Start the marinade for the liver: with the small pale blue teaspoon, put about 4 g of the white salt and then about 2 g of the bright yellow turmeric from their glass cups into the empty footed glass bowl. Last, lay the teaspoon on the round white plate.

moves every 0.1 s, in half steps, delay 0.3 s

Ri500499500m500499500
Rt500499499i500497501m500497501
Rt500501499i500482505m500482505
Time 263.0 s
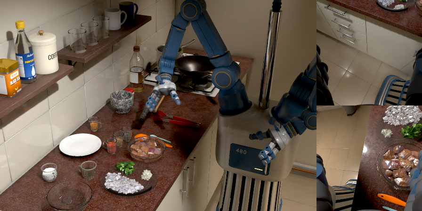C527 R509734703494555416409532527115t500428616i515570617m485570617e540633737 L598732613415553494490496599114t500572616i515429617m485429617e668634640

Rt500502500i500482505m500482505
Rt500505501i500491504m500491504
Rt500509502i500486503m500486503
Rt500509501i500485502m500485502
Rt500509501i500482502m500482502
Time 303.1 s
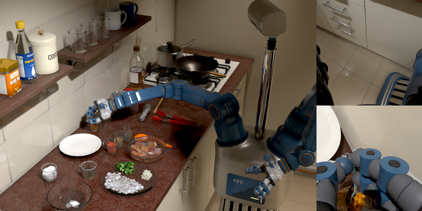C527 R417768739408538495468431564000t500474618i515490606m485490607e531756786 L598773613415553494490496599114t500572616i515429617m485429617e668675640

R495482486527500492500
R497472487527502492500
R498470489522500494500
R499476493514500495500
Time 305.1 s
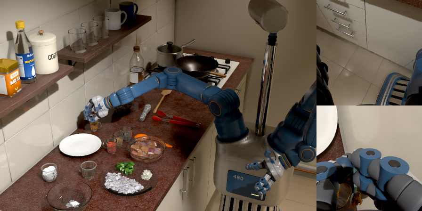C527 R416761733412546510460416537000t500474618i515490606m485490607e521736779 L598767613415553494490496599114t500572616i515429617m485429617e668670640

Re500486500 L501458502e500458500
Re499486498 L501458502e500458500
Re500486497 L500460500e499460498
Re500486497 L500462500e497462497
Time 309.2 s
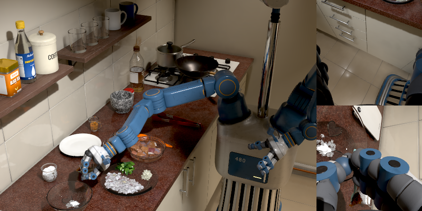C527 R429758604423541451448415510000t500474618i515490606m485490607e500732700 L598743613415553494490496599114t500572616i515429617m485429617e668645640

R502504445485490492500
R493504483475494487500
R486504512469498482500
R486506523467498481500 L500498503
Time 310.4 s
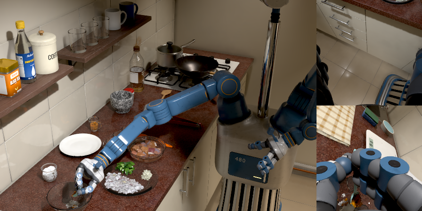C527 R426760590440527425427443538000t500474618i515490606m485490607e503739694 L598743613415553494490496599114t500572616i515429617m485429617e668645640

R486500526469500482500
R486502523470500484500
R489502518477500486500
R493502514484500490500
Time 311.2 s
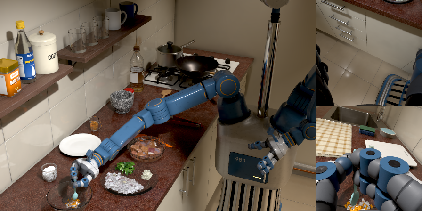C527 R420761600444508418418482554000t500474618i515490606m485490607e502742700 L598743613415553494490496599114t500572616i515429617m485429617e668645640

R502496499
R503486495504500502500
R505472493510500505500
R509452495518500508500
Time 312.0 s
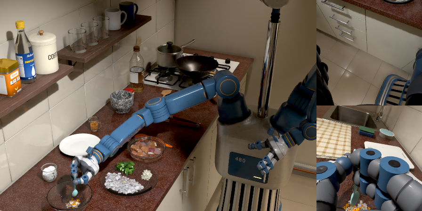C527 R421756599444512418418476553000t500474618i515490606m485490607e501740702 L598743612415553494490495599114t500572616i515429617m485429617e668645640

R485504593531504496500
R487506591531504496500e493448568
R487506591530506495500e497454561
R487508594532506494500e498458549
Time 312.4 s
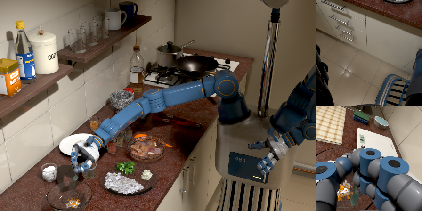C527 R420751614441531426420462547000t500474618i515490606m485490607e497730718 L598743613415553494490496599114t500572616i515429617m485429617e668645640

R485508595533504495500
R485508593531504496500
R485512593531506496500
R485510595531506496500
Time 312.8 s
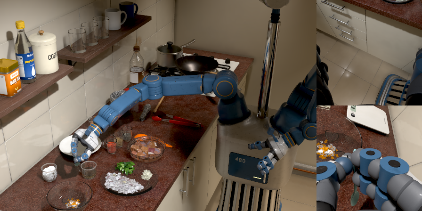C527 R417752634440550438421455541000t500474618i515490606m485490607e497720730 L598743613415553494490496599114t500572616i515429617m485429617e668645640

R485512598530504495500e506476532
R485512598530504495500
R485514598531506496500
R485514598531506496500
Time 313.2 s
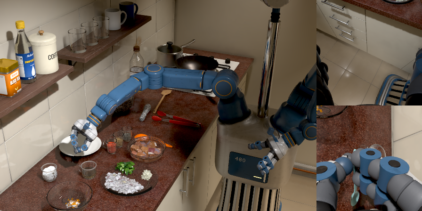C527 R413755655439564453421448532000t500474618i515490606m485490607e498713738 L598743613415553494490495599114t500572616i515429617m485429617e668645640

R485518598530504495500
R485526595526504496500e507496520
R489538587521504497500e506512522
R491548577514504498500
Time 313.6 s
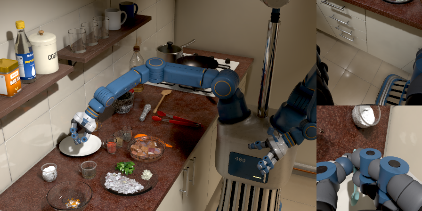C527 R410758673440573469420444523000t500474618i515490606m485490607e500708742 L598743613415553494490496599114t500572616i515429617m485429617e668645640

R493552562507502499500
R497546542504500499500
R498530525
R499514511
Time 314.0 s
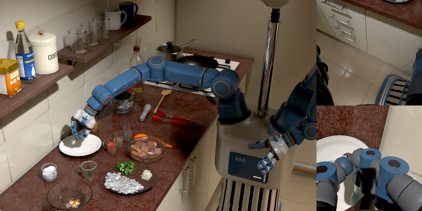C527 R407765692441579483420443517000t500474618i515490606m485490607e501710747 L598743613415553494490496599114t500572616i515429617m485429617e668645640

hold
R500500500
hold
hold
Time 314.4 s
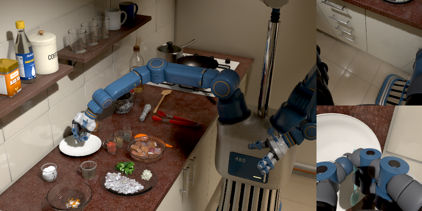C527 R407773699441579484419443515000t500474618i515490606m485490607e502713749 L598743613415553494490496599114t500572616i515429617m485429617e668645640

R500508500
R501518502
R503528500502500499500
R502536499
R502534499
R501528502
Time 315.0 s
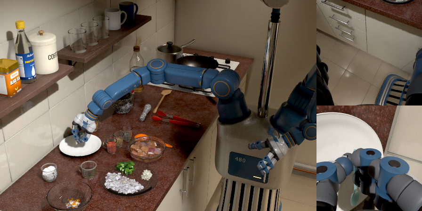C527 R407775699441579485419443515000t500474618i515490606m485490607e501715749 L598743613415553494490496599114t500572616i515429617m485429617e668645640

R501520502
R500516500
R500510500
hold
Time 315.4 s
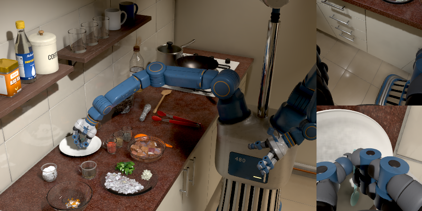C527 R407782699442580485419443515000t500474618i515490606m485490607e501718748 L598743613415553494490496599114t500572616i515429617m485429617e668645640

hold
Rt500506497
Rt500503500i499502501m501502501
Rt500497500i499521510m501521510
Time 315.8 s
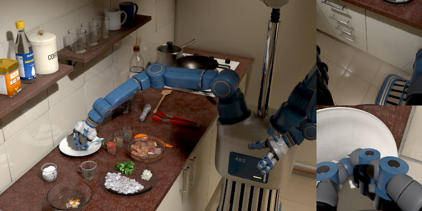C527 R407784699441580485419443515000t500480616i516489605m484489606e501719748 L598743613415553494490496599114t500572616i515429617m485429617e668645640

Rt500491500i499535512m501537512
Rt500486500i499541511m501541511
Rt500487500i500531507m500530507
Ri500517502m500516501
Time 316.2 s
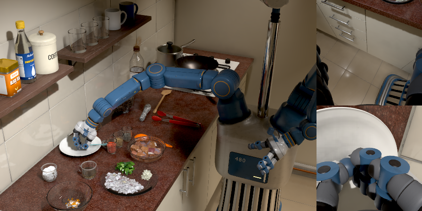C527 R407784699442580485419443515000t500480616i516495609m484495609e501719748 L598743613415553494490496599114t500572616i515429617m485429617e668645640

Ri500511500m500511500
hold
Ri500505500
hold
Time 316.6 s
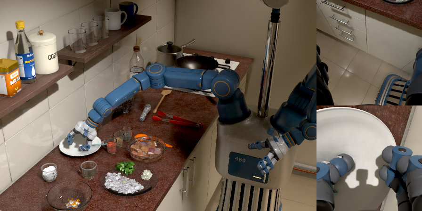C527 R407784699441580485419443515038t500467616i515527618m485527618e501719748 L598743613415553494490496599114t500572616i515429617m485429617e668645640

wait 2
Rt500498500
R507498496
R513496491
R521492487e504492510
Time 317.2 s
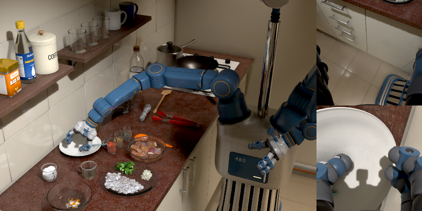C527 R407784699441580485419443515044t500466616i515533617m485533618e501719748 L598743613415553494490496599114t500572616i515429617m485429617e668645640

R525486483t500501500e506488513
R527470482t500501500e506478513
R527450482e505464512
R527430482e508450512
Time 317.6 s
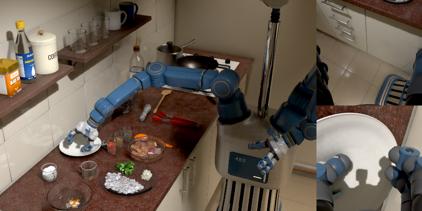C527 R410783697441580485419443515046t500465616i515533617m485533618e501718749 L598743613415553494490496599114t500572616i515429617m485429617e668645640

R528414483e509442511
R534404478e511438509
R542408472
R546416468
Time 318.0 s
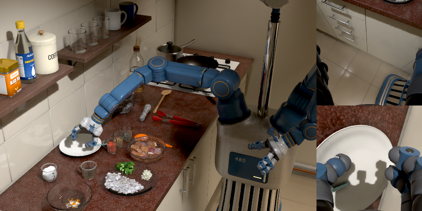C527 R416773693441580485419443515045t500465616i515533617m485533618e503710752 L598743613415553494490495599114t500572616i515429617m485429617e668645640

R545424469
R536442477
R524462485e507478499
R511478491
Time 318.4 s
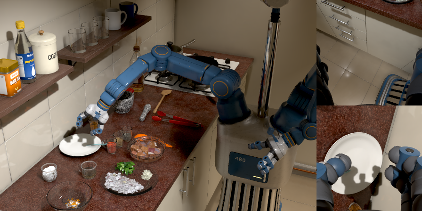C527 R424754687441580485419443515045t500465616i515533617m485533618e506696753 L598743613415553494490495599114t500572616i515429617m485429617e668645640

hold
R500498500
hold
hold
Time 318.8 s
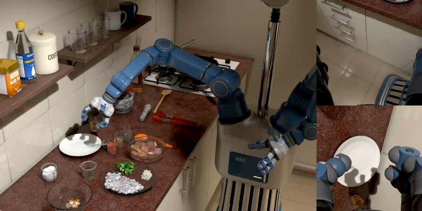C527 R430744684441580485419443515045t500465616i515533617m485533618e508690753 L598743613415553494490496599114t500572616i515429617m485429617e668645640

Rt500497501i500503501m500503501
Rt500487504i500513503m500513503
Rt500473503i500525503m500524503
Rt500469500i500533500m500533500
Rt500473497m500526498
Ri500517497m500518497
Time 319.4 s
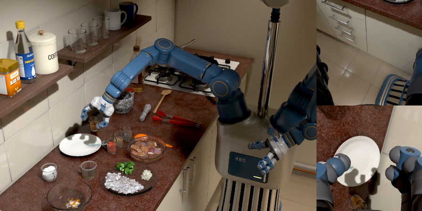C527 R430744684442580485419443515056t500460618i515538619m485538619e508690753 L598743613415553494490496599114t500572616i515429617m485429617e668645640

Rt500491497i500509497m500509497
Rm500505498
Rt500499499i500502498m500503497
Rt500499499i500497501m500498500
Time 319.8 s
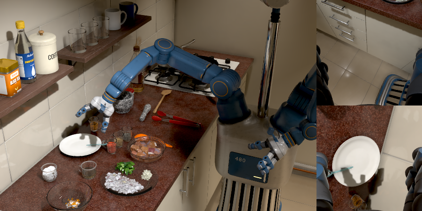C527 R430744684442580485419443515111t500432617i515566619m485566619e508690753 L598743613415553494490496599114t500572616i515429617m485429617e668645640

Rt500517505i500482505m500482505
Rt500527507i500482505m500482505
Rt500527506i500481504m500481504
Rt500527502i500483502m500482502
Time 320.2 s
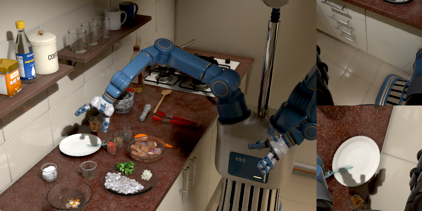C527 R430744684442580485419443515115t500429616i515568618m485569618e508690753 L598743613415553494490496599114t500572616i515429617m485429617e668645640

Rt500527498i500487501m500485501
Rt500526495i500489499m500488499
Rt500524494m500491499
Rt500521493i500494498m500494498
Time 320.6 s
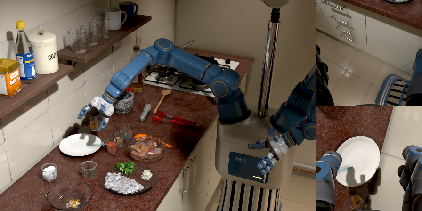C527 R430744684442580485419443515073t500455622i515550623m485551622e508690753 L598743613415553494490496599114t500572616i515429617m485429617e668645640

Rt500516494i500494498m500494498
Ri500494498m500495498
Ri500495497m500495497
Ri500495497m500495497
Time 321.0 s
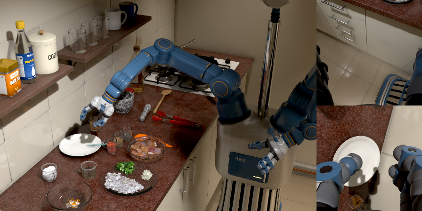C527 R430744684442580485419443515034t500482618i515539622m485538622e508690753 L598743613415553494490496599114t500572616i515429617m485429617e668645640

R500502503497504500500i500496497
R495508507494510500500
R492514512490518501500
R488520516484526500500
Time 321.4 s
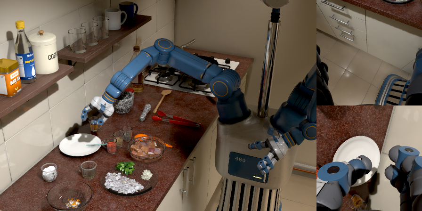C527 R430744684442580485419443515018t500492614i515533619m485532619e508690753 L598743613415553494490496599114t500572616i515429617m485429617e668645640

R487524519482530500500
R487524522482532500500
R489526521482532500500e495528507
R487526519482532500500
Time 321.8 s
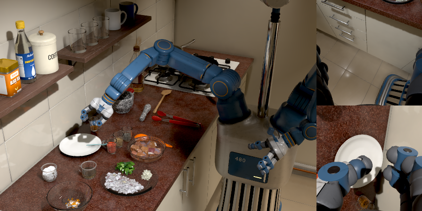C527 R428747686440579487422445530016t500492613i515530617m485531617e507692754 L598743613415553494490496599114t500572616i515429617m485429617e668645640

R486528520482532500500
R486528520482532500500
R487530519482532500500
R487530519482532500500
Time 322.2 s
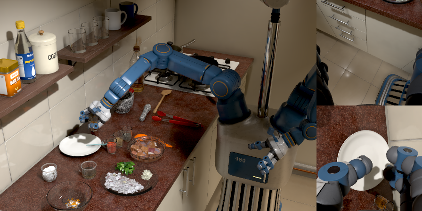C527 R426753690437577491432451555016t500492613i515530617m485531617e507697755 L598743613415553494490496599114t500572616i515429617m485429617e668645640

R487534519482532500500e495540504
R487534519482532500500
R487536519480532502500
R487536519480532502500
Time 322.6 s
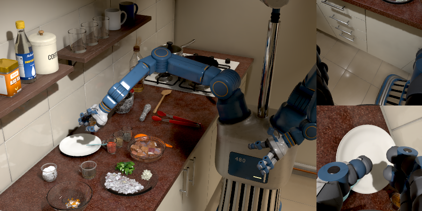C527 R423759694436576495448461576016t500492613i515530617m485531617e506702756 L598743613415553494490496599114t500572616i515429617m485429617e668645640

R487540519482532500500
R487540519483530499500
R489534515486526499500
R492524512490518501500
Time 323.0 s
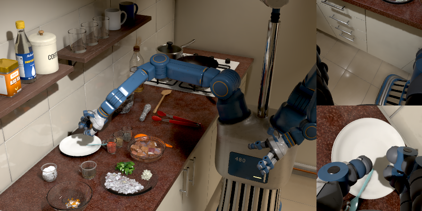C527 R420767698435576500469473591016t500492613i515530617m485531617e505711756 L598743613415553494490496599114t500572616i515429617m485429617e668645640

R495512507493510501500
R500506503
hold
hold
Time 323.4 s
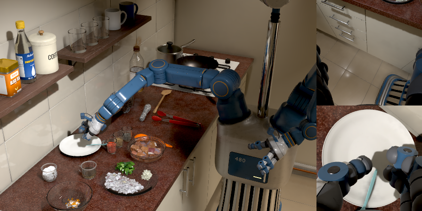C527 R417775702435576504487483598016t500492613i515530617m485531617e504717755 L598743613415553494490496599114t500572616i515429617m485429617e668645640

hold
hold
R500498500
R500496500
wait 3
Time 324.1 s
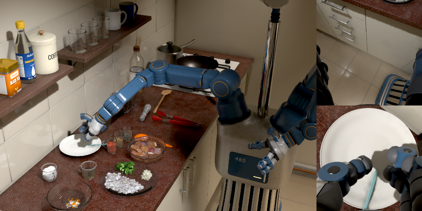C527 R417775702436576504489485598016t500492613i515530617m485531617e504717755 L598743613415553494490496599114t500572616i515429617m485429617e668645640

R503512500e501514502
R506524498497500500500
R506532498493500498500
R505536496493498498500
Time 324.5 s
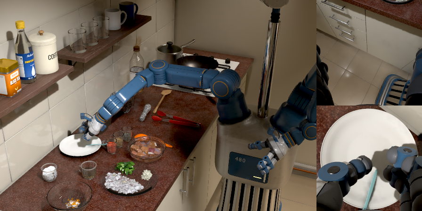C527 R417775702435576504489485598016t500492613i515530617m485531617e504717755 L598743613415553494490496599114t500572616i515429617m485429617e668645640

R504532499
R504522499497500500500
R502516499
R500514500
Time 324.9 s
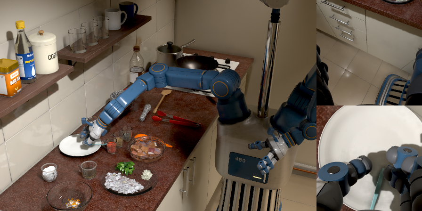C527 R418783701436577501488489599016t500492613i515530617m485531617e504722755 L598743613415553494490496599114t500572616i515429617m485429617e668645641

R500512500
R500510500
R500506500
R501504502m498499500
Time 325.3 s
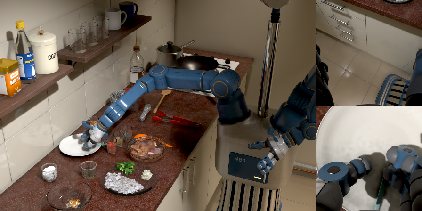C527 R418787701436577500488490599016t500492613i515530617m485530617e505725755 L598743613415553494490496599114t500572616i515429617m485429617e668645641

Rm497500500
Rm495500500
Rm493501501
R496500501m492501501
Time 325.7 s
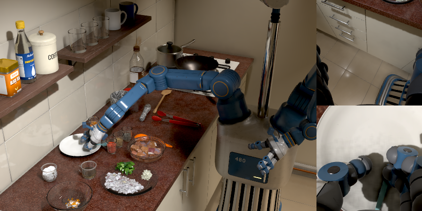C527 R418787701436577500488490599015t500492613i515530617m487530617e505725755 L598743613415553494490496599114t500572616i515429617m485429617e668645640

R490500504m491502501
R486500505m493503501
R483502505m497504501e499512493
R478502506m502506501e498510491
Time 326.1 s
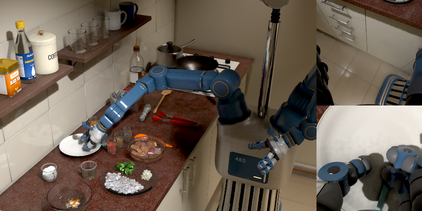C527 R418787701436577500488490599015t500492613i515530617m483529617e504725755 L598743613415553494490496599114t500572616i515429617m485429617e668645640

R477504507m507507501
R478504506m511507501
R480500504m512504500
R480498504m504499500
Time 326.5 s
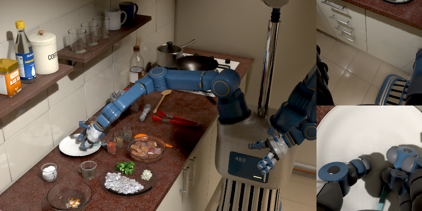C527 R413787702437577500488490599016t500492613i515530617m483532618e504726752 L598743613415553494490495599114t500572616i515429617m485429617e668645640

R478500506m497496499
R480500504m494495499
R480500504m495496499
R481500506
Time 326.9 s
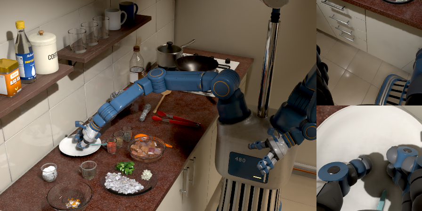C527 R409787703436577500488490599017t500492613i515530617m490534618e502726750 L598743613415553494490496599114t500572616i515429617m485429617e668645640

R481500506m498499500
R483500505
R487500503
R491500502
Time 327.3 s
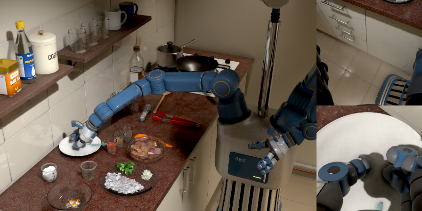C527 R405787704436577500488490599016t500492613i515530617m485531617e501727746 L598743613415553494490496599114t500572616i515429617m485429617e668645640

hold
Rm499499501
hold
hold
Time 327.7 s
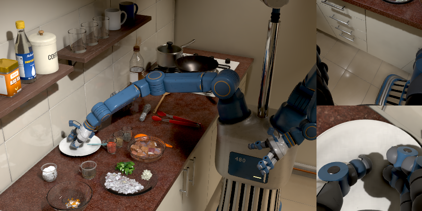C527 R403787705436577500488490599015t500492613i515530617m485530617e501727745 L598743613415553494490496599114t500572616i515429617m485429617e668645640

R500502500m498499500
R500496500t500490497i500511497m500512496
R500482500t500485494i500506493m500506492
R505470503498504494500t500486495i500503493m500504492
R518468505495512486500i500496494m500497494
R527476506493518477500i500492497m500492497
R531490508492522473500i500490499m500490499e496492490
